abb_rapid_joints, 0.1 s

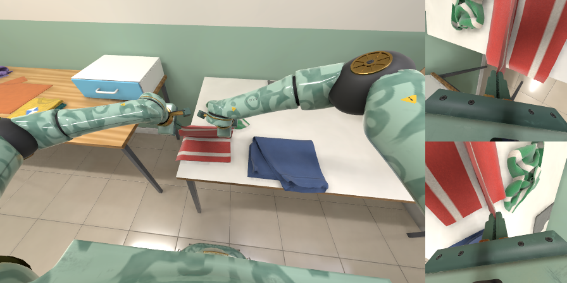R joints 107 -1 -126 81 -133 74 -15, 585 -16 119, 54 -15 -83, 84 2 54, 3. L joints 78 47 -86 106 69 -75 -3, 571 198 124, 52 -10 -85, -85 0 -53, 3. Torso joints 314. Base. Head 6 51. Camera 151 8 564, 62 6 -78, 10 -100 0
T_ROB_R: MoveAbsJ [106.9,-1.1,-126.0,81.3,-132.7,74.1,-14.7], vmax, fine, tool0;
T_ROB_R: g_MoveTo 2.9;
T_ROB_L: MoveAbsJ [78.4,47.1,-85.6,106.2,69.1,-75.4,-3.4], vmax, fine, tool0;
T_ROB_L: g_MoveTo 2.5;
Set_torso [314.2];
Set_base [0.0,0.0,0.0];
Set_head [5.6,51.5];

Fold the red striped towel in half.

T_ROB_R: MoveAbsJ [106.3,-1.3,-127.6,85.8,-137.4,75.0,-8.1], vmax, fine, tool0;
T_ROB_R: g_MoveTo 1.2;
T_ROB_L: MoveAbsJ [75.3,48.8,-86.3,110.5,62.9,-75.1,0.8], vmax, fine, tool0;
T_ROB_L: g_MoveTo 0.0;
Set_base [0.0,0.2,0.0];
